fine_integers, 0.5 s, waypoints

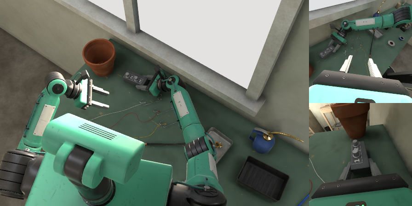R 723 95 23, 24 84 -49, 96 -28 1, 50. L 478 169 249, 21 -71 -67, -96 -27 -1, 50. Base. Camera -120 -200 1409, 47 13 -87, 21 -98 -4
72291,9527,2273,-18279,-13826,-10702,4983,47779,16870,24946,19862,-15181,8911,4950,0,0,0

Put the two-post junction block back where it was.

72213,8988,2056,-18457,-13752,-10766,8283,47794,16888,24948,19865,-15201,8860,4950,8,-35,1
